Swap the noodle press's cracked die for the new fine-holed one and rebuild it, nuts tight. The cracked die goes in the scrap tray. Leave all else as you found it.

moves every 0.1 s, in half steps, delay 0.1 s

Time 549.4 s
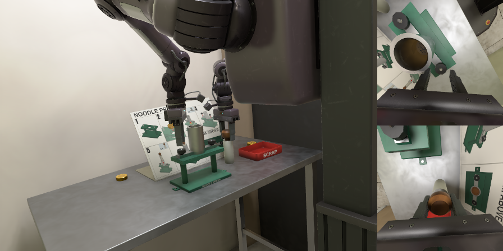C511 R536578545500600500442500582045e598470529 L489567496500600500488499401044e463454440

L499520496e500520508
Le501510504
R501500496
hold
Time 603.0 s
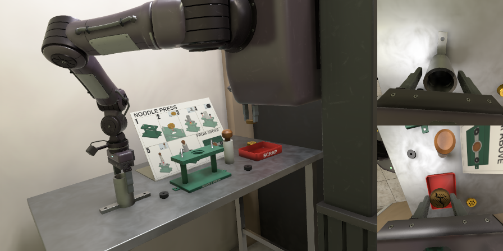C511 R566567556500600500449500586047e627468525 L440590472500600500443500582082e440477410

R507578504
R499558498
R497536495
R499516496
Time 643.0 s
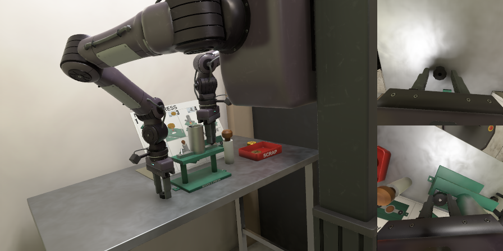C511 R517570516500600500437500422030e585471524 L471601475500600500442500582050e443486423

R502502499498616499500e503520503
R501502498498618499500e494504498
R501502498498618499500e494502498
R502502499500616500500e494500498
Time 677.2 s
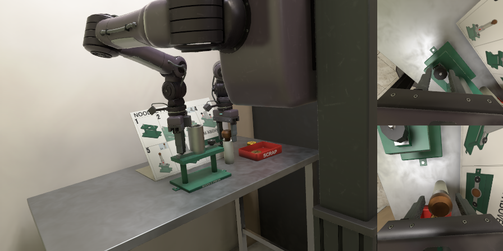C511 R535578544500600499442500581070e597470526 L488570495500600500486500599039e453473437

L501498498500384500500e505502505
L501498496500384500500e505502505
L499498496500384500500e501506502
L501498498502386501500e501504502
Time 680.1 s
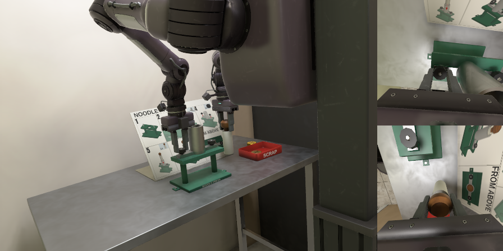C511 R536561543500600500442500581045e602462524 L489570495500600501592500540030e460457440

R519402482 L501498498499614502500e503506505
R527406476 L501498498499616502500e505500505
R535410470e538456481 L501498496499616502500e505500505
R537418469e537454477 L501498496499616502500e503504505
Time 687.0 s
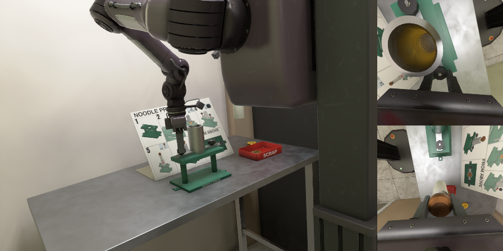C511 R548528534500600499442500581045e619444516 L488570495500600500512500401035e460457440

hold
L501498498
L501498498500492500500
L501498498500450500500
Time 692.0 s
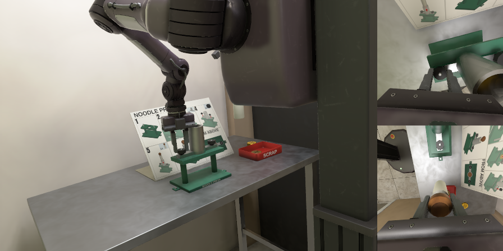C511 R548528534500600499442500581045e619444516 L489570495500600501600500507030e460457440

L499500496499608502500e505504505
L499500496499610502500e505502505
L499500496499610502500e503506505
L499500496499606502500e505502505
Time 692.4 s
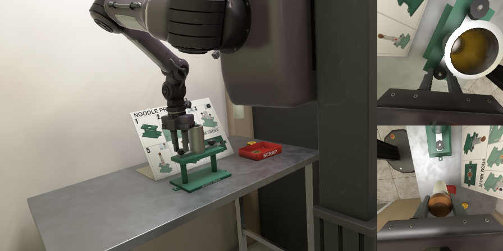C511 R548528534500600499442500581045e619444516 L489570495500600500572500430030e460457440

L499500496500592500500e501504502
L499500496500578500500e501504502
L501500496500564500500
L503498497500550500500
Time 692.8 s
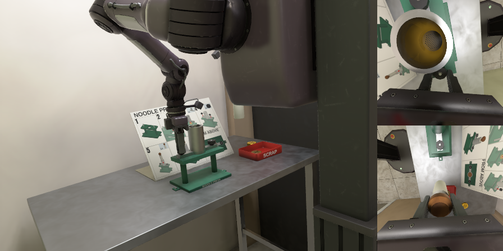C511 R548528534500600499442500581045e619444516 L488570495500600500515501401031e460457440

L503498495500538500500
L503498495500532500500
L502498494500520500500
hold
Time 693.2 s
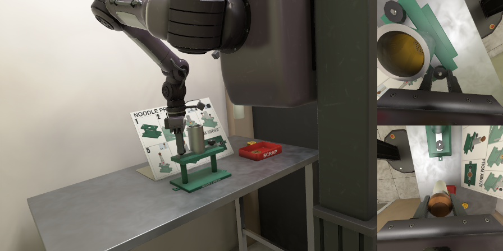C511 R548528535500600499442500581045e619444516 L488570495499600501490501401030e461455440

hold
L499498496500500500500
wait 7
L499498496500500500512
hold
hold
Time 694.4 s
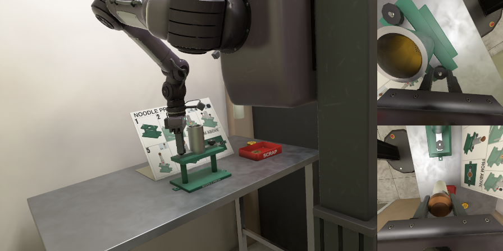C511 R548528534500600499442500581045e619444516 L488570495499600501490501401030e461455440

hold
hold
hold
hold
hold
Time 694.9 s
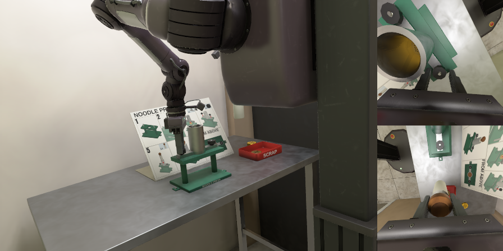C511 R548528534500600499442500581045e619444516 L488570495499600501490500401042e462455440

hold
hold
L501500498500504500500
hold
L501498498500502500500
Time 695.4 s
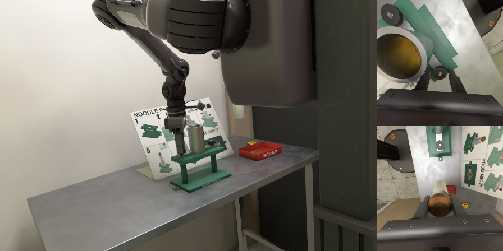C511 R548528534500600499442500581045e619444516 L488571495499600500488500401042e462455441

hold
hold
L499494496
L501468496
R499496496502500499500 L502440494500496500538
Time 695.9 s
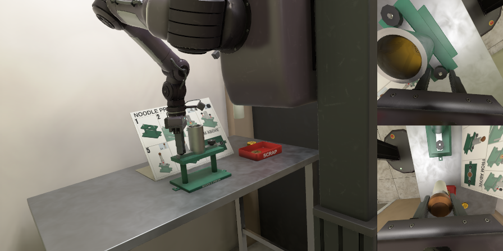C511 R548528534500600499442500581045e619444516 L488568495499600500488500401042e462453440

R501496496 L494422490500478500500
L488422484500454500500
L479444478501426498500
R495496495 L472470472501406498500
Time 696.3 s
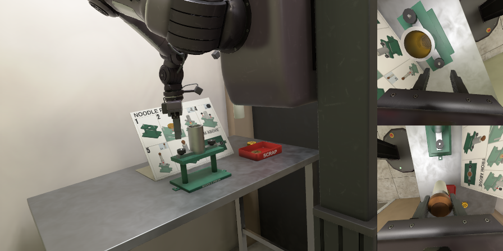C511 R548528534500600500442500581045e618444516 L487553494499600501513501401061e457447432

R478488484e478486498 L470482471500400500500
R458476472e461470491 L470484471500398500500
R443466460e445464489 L469484469500396500500
R431460450e436470491 L470482467500396500500
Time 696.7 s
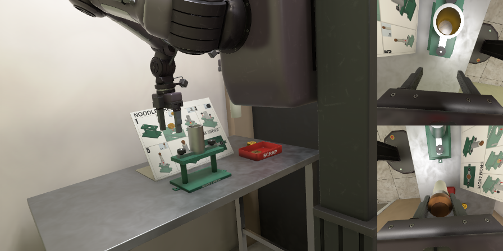C511 R542525531500600500442500582045e611438514 L480549488500600500579501439080e450450424

R423460446e429466485 L473482470500398500500
R423466446e426462476 L472482472500396500500
R421474448e423474477 L472482472500396500500e482504468
R421484448e422490483 L472482472500398500500e490488468
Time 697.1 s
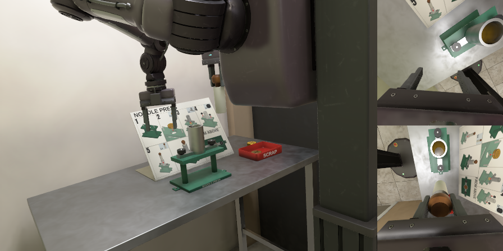C511 R525517519501600500442500581045e596431510 L473545482500600500599500515080e445452416

R421492446e421498485 L472482472500398500500e492486469
R425498449e424502484 L474480472502396501500e494486467
R439508459e435508487 L472482472500396500500e492492469
R457518468e451514491 L472482472500398500500e491494471
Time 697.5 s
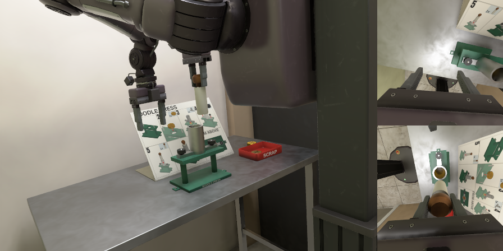C511 R507517508501600500442500581045e580431506 L467541476500600501558500581080e443449408

R478526484e471516500 L474482472500398500500e496492470
R495528495e486516507 L476480473500398500500e494498469
R504516501e495510505 L478482475500404500500e497492474
Re498504501 L481484478500414500500e500490477
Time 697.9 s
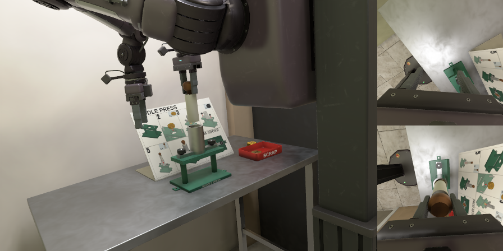C511 R502522505500600500442500581045e576434506 L460538470500600501484499599080e441447399

L486486482500434500500e498498485
L491492487500454500500e498504493
L496496493500476500500
R504498499
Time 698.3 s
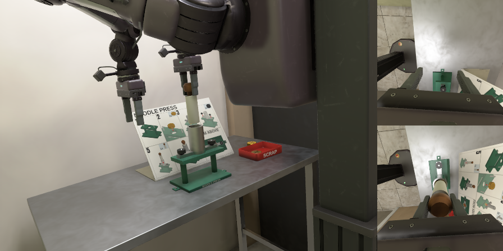C511 R502523505500600500442500581045e576434506 L457535466500600501442499582080e441447396

hold
hold
hold
hold
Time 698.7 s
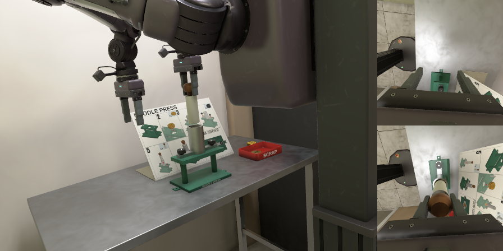C511 R502523505500600500442500581045e576434506 L457535466500600501442499581080e441447396

R504498499 L504498501
R506498502 L506498502
R508498502
hold
hold
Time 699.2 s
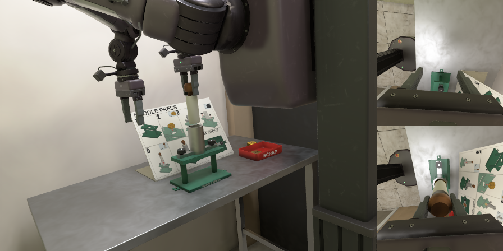C511 R503523506500600500442500581045e576434507 L457535467500600501442499581080e441447396

hold
R502500499
R502504499499500502500
R502508499
R503508497
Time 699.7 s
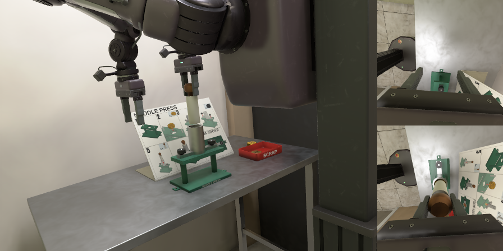C511 R503523505500600500442500581045e576434507 L457535466500600501442499581080e441447396

R503508497
R502508499
R502510499
R504510499
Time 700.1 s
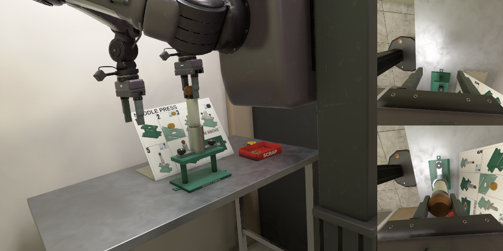C511 R503526505500600500442500581045e576436508 L457535466500600501442499581080e441447396

R504508499
hold
hold
R502524501
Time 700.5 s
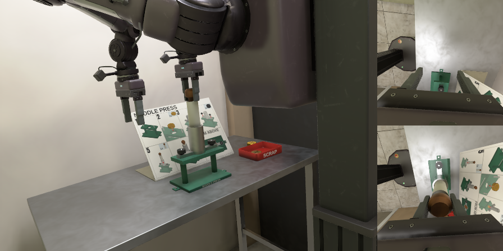C511 R503528505500600500442500581045e576436508 L457535467500600501442499581080e441447396

R502550501
R504566501
R504570501e482532512
R502558501
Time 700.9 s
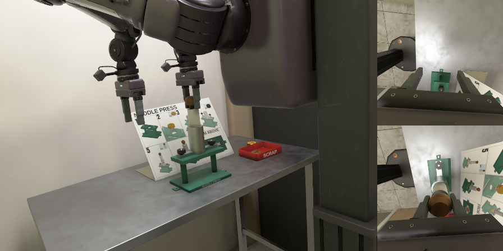C511 R503539505500600500442500581045e573442511 L457535466500600501442499581080e441447396

R502540501
R502528501
R502522501502500501525
R502512501
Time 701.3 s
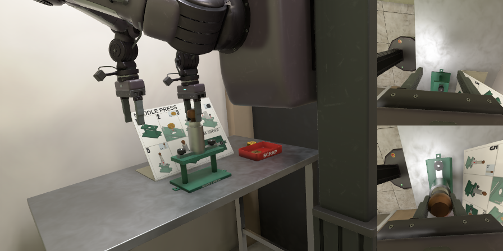C511 R503547505500600500442500581045e571446512 L457535466500600501442499581080e441447396

R502504501
hold
hold
hold
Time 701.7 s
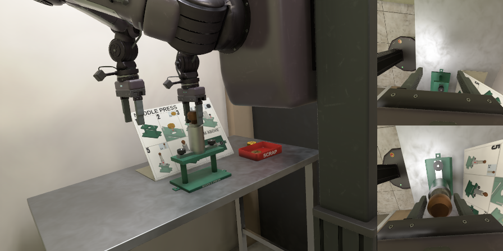C511 R502549506500600500442500582070e570447512 L457535467500600501442499581080e441447396

R505496497499500502500
hold
hold
hold
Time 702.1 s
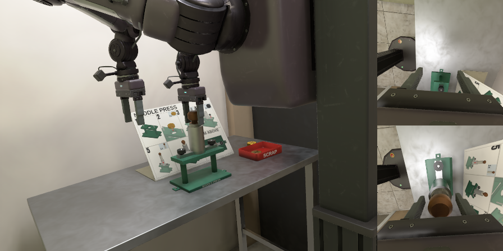C511 R503549505499600500442500581070e571447513 L457535466500600501442499581080e441447396

hold
hold
R504470499
R504436499
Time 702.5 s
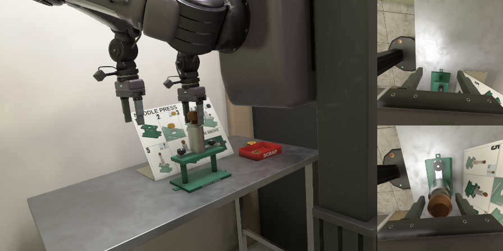C511 R502546505499600500442500581070e572445512 L457535467500600501442499581080e441447396

R508412502e517456482
R517408505e526452482
R548430521e551466497
R578462542e572482511
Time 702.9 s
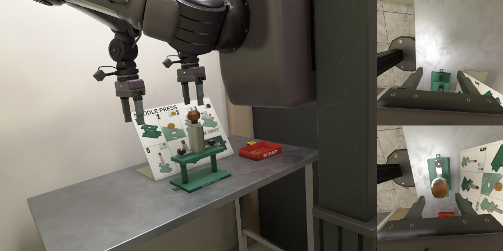C511 R507528508499600500442499581070e581436510 L457535466500600501442499581080e441447396

R592484552e581494516
R596494553e581500514
R596498551e580504509
R595498548e579506505
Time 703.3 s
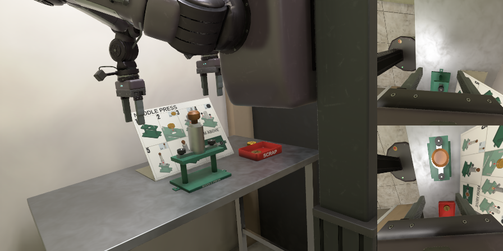C511 R528526520499600500442500582070e601435513 L457535467500600501442499581080e441447396

R587496544
R578496542
R558498532
R540498519
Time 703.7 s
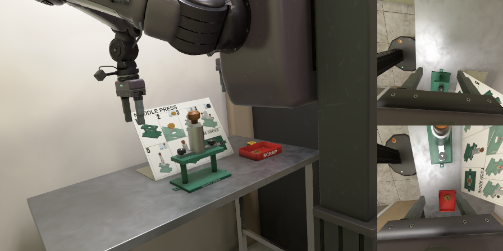C511 R544526529499600500442499581070e616438513 L457535467500600501442499581080e441447396

R521498508
hold
hold
hold
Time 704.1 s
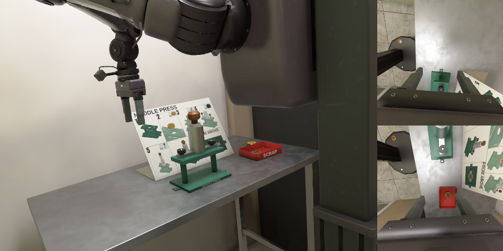C511 R547526530499600500442500581070e618438513 L457535467500600501442499581080e441447396

hold
hold
hold
R500500500
hold
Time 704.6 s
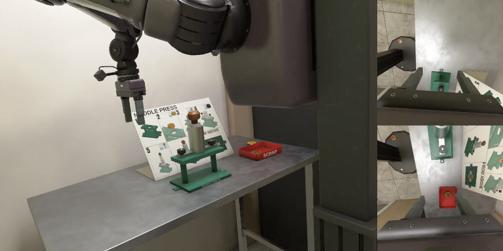C511 R547526530499600500442500581070e618438513 L457535467500600501442499581080e441447396

R501498498
R501498496
hold
hold
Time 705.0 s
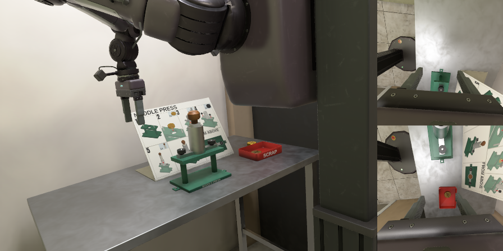C511 R547526530499600500442500581070e618438513 L457535467500600501442499581080e441447396

hold
hold
hold
hold
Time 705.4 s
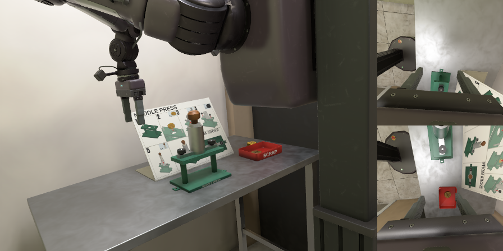C511 R547526530499600500442500581070e618438513 L457535467500600501442499581080e441447396

done
